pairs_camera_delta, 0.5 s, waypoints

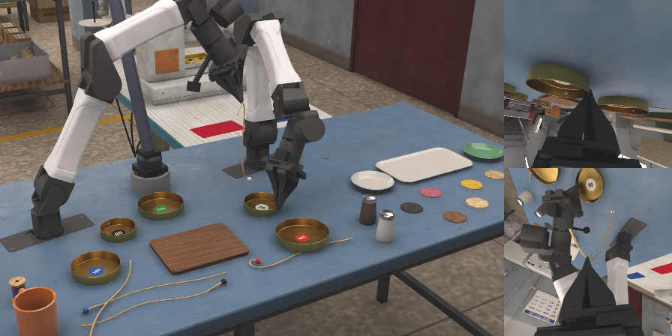R -28 -162 1572, 52 69 50, -80 19 57, 0. L 65 88 1599, -33 93 -18, 88 23 -42, 2. Camera 782, 1 -90 -43

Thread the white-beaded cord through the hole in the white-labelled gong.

R: position x=+0 y=+0 z=+0 rotation rx=+0.0 ry=+0.1 rz=+0.0 | L: position x=+0 y=+0 z=+0 rotation rx=-0.1 ry=+0.1 rz=+0.0 grip=-2
